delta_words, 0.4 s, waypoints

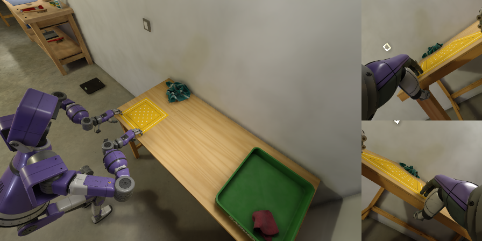R -281 987 621, 41 81 42, 56 -59 58, 56, tips 15 13 125, 21 84 125, 4 84 126, -13 80 122. L -447 988 782, 41 81 42, -56 59 -57, 56, tips 15 -13 124, 21 -84 125, 4 -85 125, -12 -80 122. Base. Camera 1778, 3 79 61, 100 -3 0

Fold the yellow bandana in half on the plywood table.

R left 3 up 1 near 4 tipaway 1 tipright 1 close 11t500505500i500494500m500494500r500497500 L left 4 up 1 near 3 tipaway 1 tipright 1 close 12t500495500i500507500m500507500r500504500 B500500500
